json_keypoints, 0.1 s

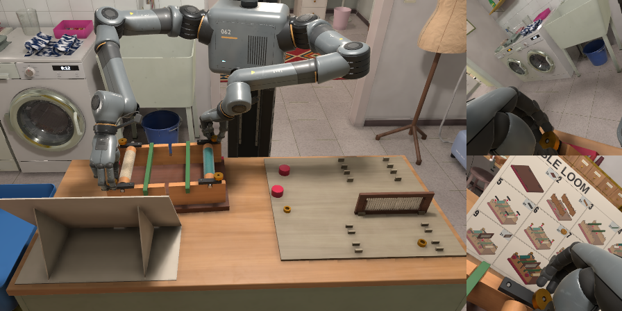R 694 -278 125, 4 0 -100, 98 17 4, 31, tips 16 22 124, 25 69 125, 6 70 125, -13 41 58. L 405 -45 127, -2 -4 -100, 47 88 -4, 19, tips 17 -29 123, 25 -66 124, 6 -63 124, -14 -43 56. Base. Camera 1439 229 839, -79 -16 -60, -21 98 1
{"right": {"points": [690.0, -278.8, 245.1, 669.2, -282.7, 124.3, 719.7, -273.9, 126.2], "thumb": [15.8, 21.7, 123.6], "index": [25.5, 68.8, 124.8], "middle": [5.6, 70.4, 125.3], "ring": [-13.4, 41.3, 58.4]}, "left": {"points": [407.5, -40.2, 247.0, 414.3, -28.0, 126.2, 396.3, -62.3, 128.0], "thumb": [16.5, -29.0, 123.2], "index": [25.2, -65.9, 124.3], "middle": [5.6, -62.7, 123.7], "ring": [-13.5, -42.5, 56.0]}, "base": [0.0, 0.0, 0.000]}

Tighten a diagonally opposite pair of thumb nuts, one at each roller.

{"right": {"points": [688.4, -280.6, 244.7, 667.4, -289.3, 123.7, 718.1, -269.3, 125.8], "thumb": [16.5, 20.3, 123.6], "index": [26.1, 71.6, 124.8], "middle": [5.6, 72.1, 124.8], "ring": [-13.4, 40.4, 65.0]}, "left": {"points": [407.3, -39.6, 246.8, 410.6, -34.2, 126.3, 399.6, -55.1, 127.4], "thumb": [19.5, -41.5, 120.2], "index": [24.2, -56.9, 121.4], "middle": [5.6, -60.7, 122.8], "ring": [-13.4, -42.6, 55.9]}}
